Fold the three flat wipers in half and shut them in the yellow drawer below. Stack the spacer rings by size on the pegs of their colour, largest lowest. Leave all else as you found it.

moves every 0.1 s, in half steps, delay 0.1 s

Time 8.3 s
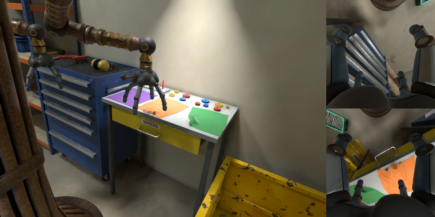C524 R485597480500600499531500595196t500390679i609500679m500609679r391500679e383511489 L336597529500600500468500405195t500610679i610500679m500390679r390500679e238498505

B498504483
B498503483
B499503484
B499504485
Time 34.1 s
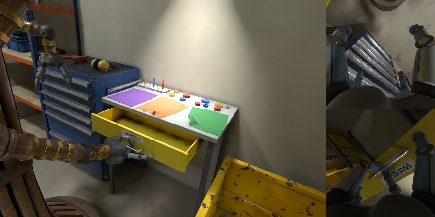C524 R472647452549542576522409536000t500495676i616500677m500508674r384500677e393548335 L347597533500600500457500410195t500610679i610500679m500390679r390500679e248498522

R472500459
R475500464
R479500468
R486498478
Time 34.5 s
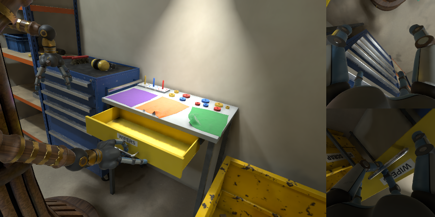C524 R467647444549542576522409536000t500495676i616500677m500508674r384500677e389543331 L347597533500600500457500410195t500610679i610500679m500390679r390500679e248498522

R492498489
hold
hold
R495500494
R493500490
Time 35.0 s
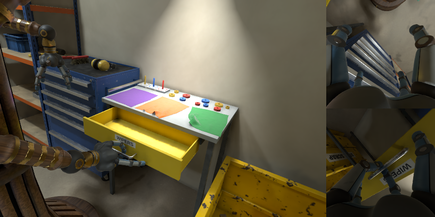C524 R465647442549542576522409536000t500495676i616500677m500508674r384500677e388542330 L347597533500600500457500410195t500610679i610500679m500390679r390500679e248498522

R490498487
R489498486
R489500486
R490500487
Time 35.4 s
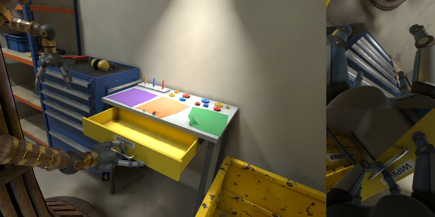C524 R464647440549542576522409536000t500495676i616500677m500508674r384500677e387541330 L347597533500600500457500410195t500610679i610500679m500390679r390500679e248498522

R490498487
R489498486
R489500486
R500500497
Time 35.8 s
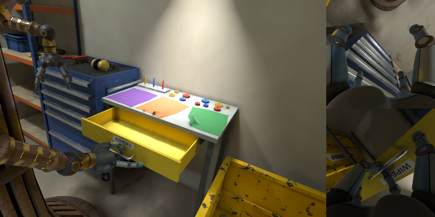C524 R463647439549542576522409536000t500495676i616500677m499508674r384500677e387540329 L347597533500600500457500410195t500610679i610500679m500390679r390500679e248498522

hold
R498498497
hold
hold
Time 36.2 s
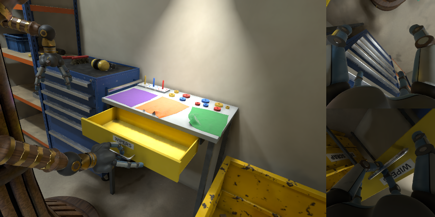C524 R463647439549542576522409536000t500495676i616500677m500508674r384500677e387540329 L347596533500600500457500410195t500610679i610500679m500390679r390500679e248498522

hold
Rt500518487i502500499m500477483r499500500
Rt500504496i516500491m500492495r486500493
Rt500493502i517500491m500507504r483500491
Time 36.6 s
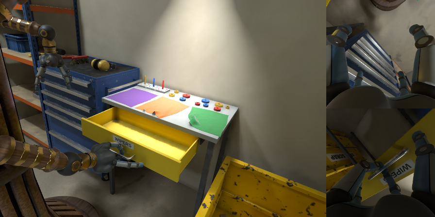C524 R463647439549542576522409536000t500495676i617500677m500508674r383500676e387540329 L347597533500600500457500410195t500610679i610500679m500390679r390500679e248498522

Rt500487502i517500490m500513504r483500490
Rt500483503i515500489m500518504r485500489
Rt500488501i512500491r488500490
Ri509500492m500506501r491500493
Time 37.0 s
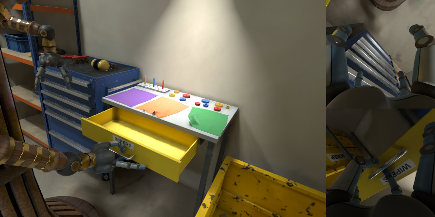C524 R463647439549542576522409536023t500479679i639500664m500522678r361500664e387540329 L347597533500600500457500410195t500610679i610500679m500390679r390500679e248498522

Rt500498500
hold
Ri502500499r499500499
hold
hold
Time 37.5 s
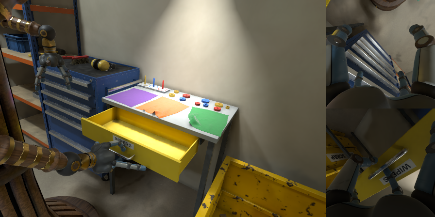C524 R463647439549542576522409536030t500475679i646500657m500525678r354500658e387540329 L347597533500600500457500410195t500610679i610500679m500390679r390500679e248498522

R493494488
R485486476
R480476467498500501500
R480464467495500504500
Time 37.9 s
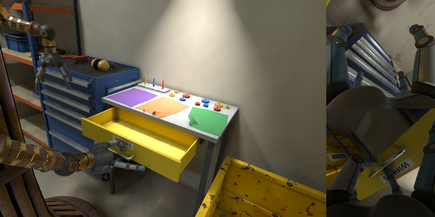C524 R461645436549542576522409536030t500475679i646500657m500525678r354500657e386538327 L347597533500600500457500410195t500610679i610500679m500390679r390500679e248498522

R485452474486498505500
R492444486476496508500
R499440496472494509500
R501438502472494509500
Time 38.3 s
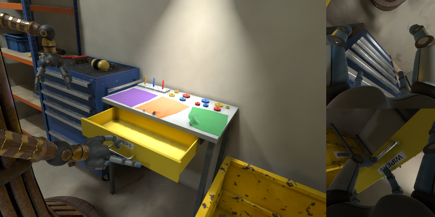C524 R458636431545553572525415546030t500475679i646500657m500525678r354500657e384527318 L347596533500600500457500410195t500610679i610500679m500390679r390500679e248498522

R504440509473494508500
R505442516472492506500
R507444522472490506500
R509446528473490508500
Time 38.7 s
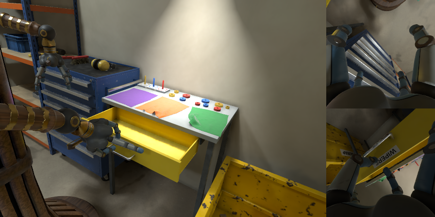C524 R458623433538570561527429565030t500475679i646500657m500525678r354500657e392521309 L347596533500600500457500410195t500610679i610500679m500390679r390500679e248498522

R510448530473490508500
R509450528473490508500
R505458524478492507500
R503470518484494505500
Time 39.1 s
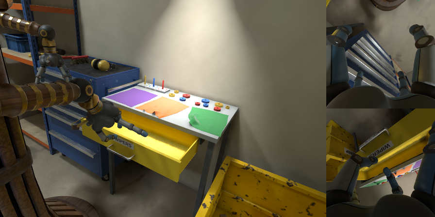C524 R459612438530583548525445580030t500475679i646500657m500525678r354500657e406528309 L347596533500600500457500410195t500610679i610500679m500390679r390500679e248498522

R504486509491496502500
hold
hold
hold
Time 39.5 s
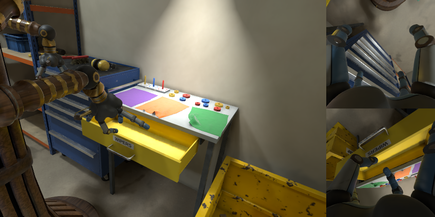C524 R459608440527587542523452585030t500475679i646500657m500525678r354500657e410534312 L347597533500600500457500410195t500610679i610500679m500390679r390500679e248498522

Rt500499500
Rt500488504i495500504m500512504r505500504
Rt500460508i484500512m500540508r516500512
Rt500437505i472500518m500567505r528500518
Rt500438498i470500516m501564498r530500516
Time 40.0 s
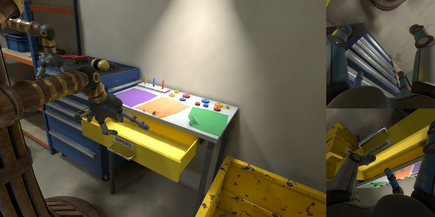C524 R459608441527587542523452585060t500459684i640500662m499539683r360500662e410534312 L347597533500600500457500410195t500610679i610500679m500390679r390500679e248498522

Rt500457492i479500510m501548492r521500510
Rt500476493
Rt500488496m500511496
hold
